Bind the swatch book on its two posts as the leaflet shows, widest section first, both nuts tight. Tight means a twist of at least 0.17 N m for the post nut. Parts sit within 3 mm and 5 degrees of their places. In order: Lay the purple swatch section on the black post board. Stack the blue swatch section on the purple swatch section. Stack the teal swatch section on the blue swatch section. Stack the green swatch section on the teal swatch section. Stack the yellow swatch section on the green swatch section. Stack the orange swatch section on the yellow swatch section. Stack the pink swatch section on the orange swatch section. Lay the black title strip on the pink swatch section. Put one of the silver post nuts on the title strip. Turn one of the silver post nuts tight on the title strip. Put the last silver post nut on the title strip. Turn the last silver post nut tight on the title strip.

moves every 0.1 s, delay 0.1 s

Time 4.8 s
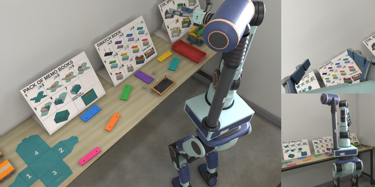C550 R548708577420507559557539573138e602645469

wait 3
Re504500500
hold
hold
R499503500499500497500e506500495
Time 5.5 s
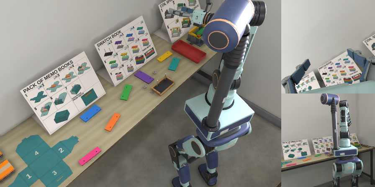C550 R548708577419507559557539573138e603645469

R496508498497501494500
R492516497495502488500
R490525496493502482460
R485535494491502477460
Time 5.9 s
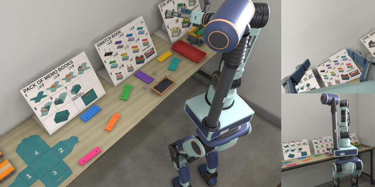C550 R547712576421518559561536570138e605645465

R482543492490502473460
R479549491490501473460
R478551491491500475460
R477553491492499478472
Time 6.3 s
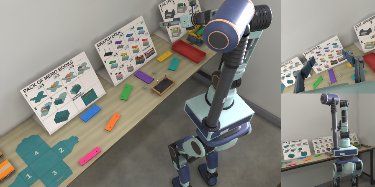C550 R539730573436553555573520565099e605646463

R477554490492498481500
R477554489493497485500
R477554488494496488500
R477555486495495490500
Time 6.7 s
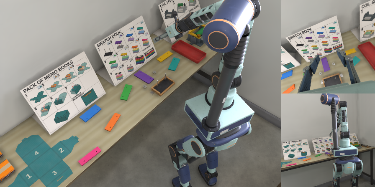C550 R528756568454576545574505567071e595646481

R478555485496495492500
R480554485497495494500
R482554484497495495500
R485550485498496497500
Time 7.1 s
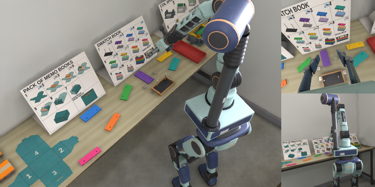C550 R519777563460583538570500572071e587651496

R487545484499496499500
R490536486500496501500
R493527490500497501500
R496519493500498501500
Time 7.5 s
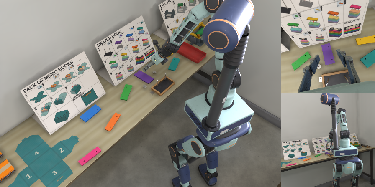C550 R513797556460585535565500576071e585662519

R498512495
R499505497
R500502499
hold
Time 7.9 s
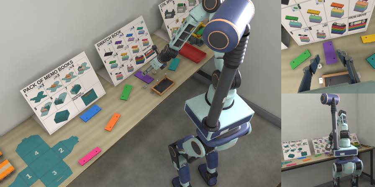C550 R512803554459585534564500577071e584667526

hold
R500501501
R499504502
R497510505
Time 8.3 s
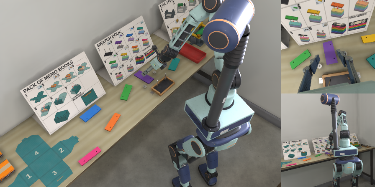C550 R512803554459585534564500577071e584667526

R495516507500501500500
R492520509
R491523509
R491522508
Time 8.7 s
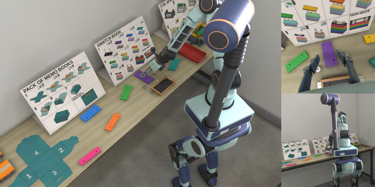C550 R510809557460585534564500576071e582673532

R492519507
R494514505
R496510504
R497505503
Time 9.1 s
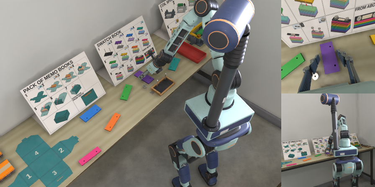C550 R507818560460585534564500576071e579682539

R498503501
hold
hold
R500499500500500500475
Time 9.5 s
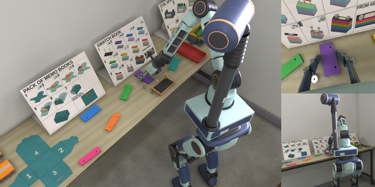C550 R506820560460585534564500576071e578684540

hold
hold
hold
hold
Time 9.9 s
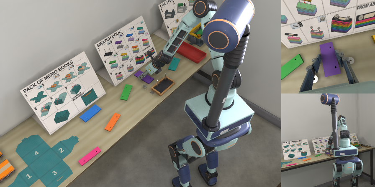C550 R506819560460585534564500576057e578683540

hold
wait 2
R501496499499497499500
R502490498499494499500
R504481498499488497500
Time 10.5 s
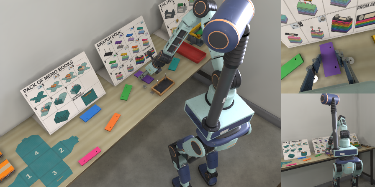C550 R506819560459585533563500578057e578682539

R507472498498482496500
R512465496498475495500
R519462495498470495500
R526464492498467496500
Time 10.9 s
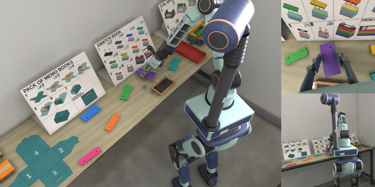C550 R509808559457588520541499591057e582670529

R532469488498466498500
R538476483498466500500
R543483479498467501500e542496499
R545490476498468503500e541500501
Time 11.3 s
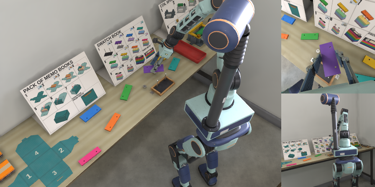C550 R522794554456590496492501600057e595662521

R548495475498468504500
R545501475498470504500
R541505476498473503500
R534507480499479502500
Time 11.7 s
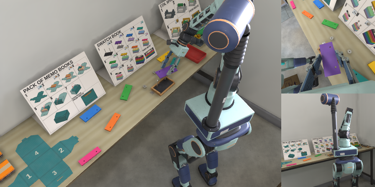C550 R542791543458587474448501586057e611662521

R527508485499484502500
R518506490499489501500
R510504494499493500500
R505502497
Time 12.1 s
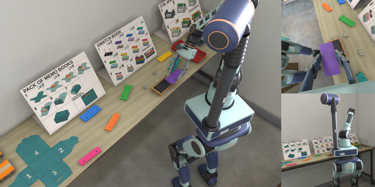C550 R554793536463585463429500570057e616664523

R501501499500499500500
R500500500
hold
hold
R497500501
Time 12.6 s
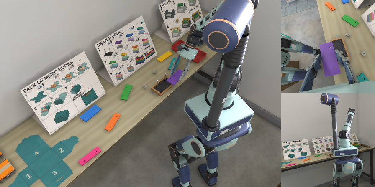C550 R555794535464585461426500568057e617664523

R492501502
R481502504
R471503505
R467504506e487510515
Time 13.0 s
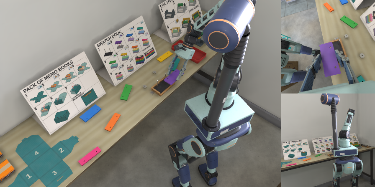C550 R549795537464585461427500568057e615666525

R468504506500501501500
R476504505
R483503503
R491502502
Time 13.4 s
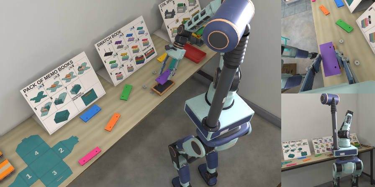C550 R537797539464585461427500568057e609670531

R496502501
R499504500
R500505500
R500505500
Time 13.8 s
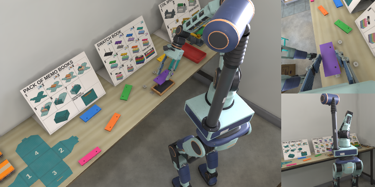C550 R535798539464585461427500568057e607671533

R500503500
hold
hold
R500502500
R500506500
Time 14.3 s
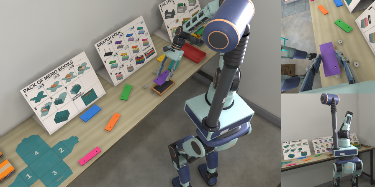C550 R535799539464585461427500568057e607672534

R500513500
R500519500
R500523500
R500524501
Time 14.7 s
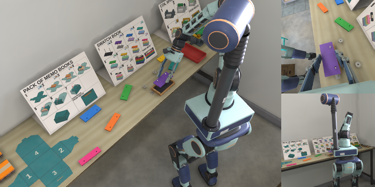C550 R535806539464585461427500568057e606677539

R500520501
R500516500
R500510500
R500505500500501500510
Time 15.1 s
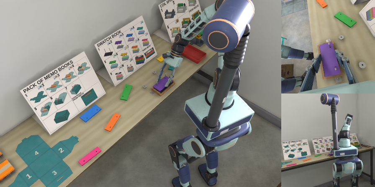C550 R535813539464585461427500568057e605682542

R500502500
hold
hold
hold
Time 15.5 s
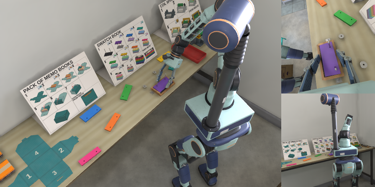C550 R535815539463585461427500569067e605683543

hold
R498495499501500500500
R495490497502501500500
R488484493505502500500
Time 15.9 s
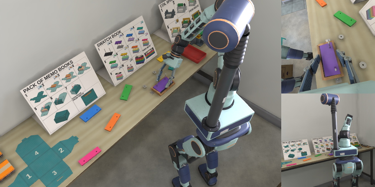C550 R535813539463585462428500569067e605682542

R480481489507502500496
R467483483510502501500
R457488479511503502500
R450492477510503503500
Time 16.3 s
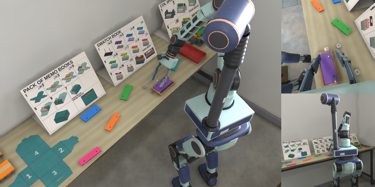C550 R524806533461589474430490571063e599673535

R447494476509502504500
R445495475507501504500
R446495476505500503500
R446495476502500502500
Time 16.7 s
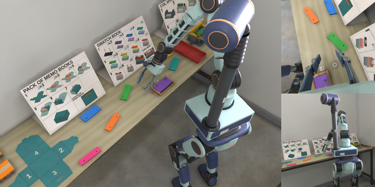C550 R498804522457589487432478570063e578668525

R445496475500500502500
R447498475498499502500
R446498475496498502500
R446499476495498501500e466518495
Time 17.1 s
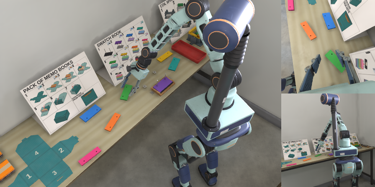C550 R477803513455588485432478570063e564670520

R446500476493498501500e467522497
R446502475491497500500e467528500
R446503476489496500500e468534503
R451505479489496500500e471537505
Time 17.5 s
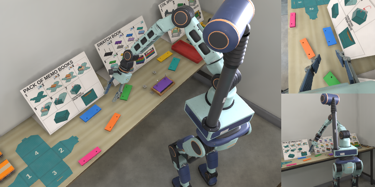C550 R451804500457585470428488569063e545683517

R456506482489496500500
R464508486490497500500
R473509491492498501500
R483507494494499501500
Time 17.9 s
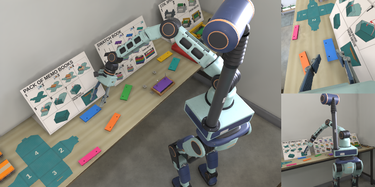C550 R436807494460581457425498566063e536696518

R490504497496499501500
R495502498
hold
hold
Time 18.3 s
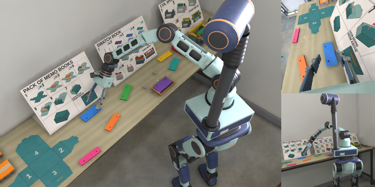C550 R432808492460579453424501565063e533704519

hold
R499501500
R497504499
R494511496
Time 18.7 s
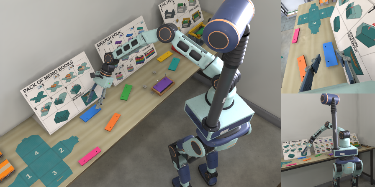C550 R432809492460579453424500565063e533704519

R492517493500501500500
R491520491
R491519491
R492516492
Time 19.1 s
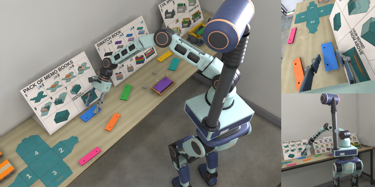C550 R428816489460579453424500566063e529709517

R494512494
R497507496
hold
hold
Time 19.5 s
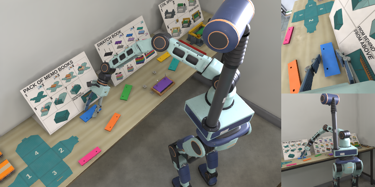C550 R426821487460579453424500566063e526714515

R500500500500500500479
hold
hold
hold
hold
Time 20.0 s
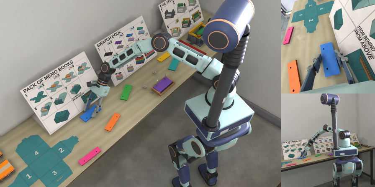C550 R426821487460579453425500566053e526714515

hold
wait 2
R500495500502499500500
R501490500505496500500
R503481500510492500500
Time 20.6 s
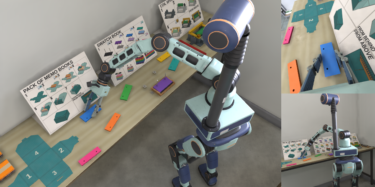C550 R426820487460579454424500565053e526714515

R506474501515488500500
R511466502519483500500
R515463503521479500500
R521464505522474501500
